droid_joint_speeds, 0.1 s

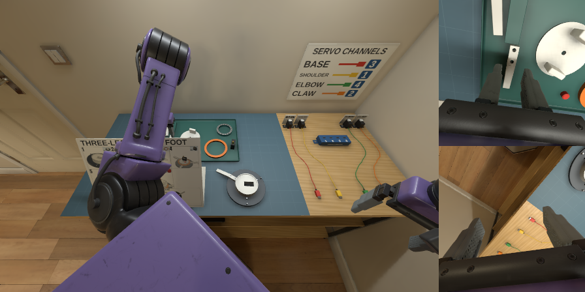R joints 148 42 53 119 100 94 -149, 398 -148 1116, 0 0 -100, 0 100 0, 94. L joints 126 23 -50 97 59 -48 150, 331 613 876, 0 0 -100, 68 -73 0, 32. Torso joints 769. Base. Head 43 52. Camera 105 50 1478, 45 42 -79, 68 -73 0

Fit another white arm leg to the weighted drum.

[0.00, 0.01, -0.01, 0.00, 0.00, 0.00, -0.01, 0.00, -0.28, 0.21, 0.25, -0.14, 0.05, 0.27, -0.15, 0.66, -0.001, 0.000, 0.000, 0.00, 0.00, 0.00]
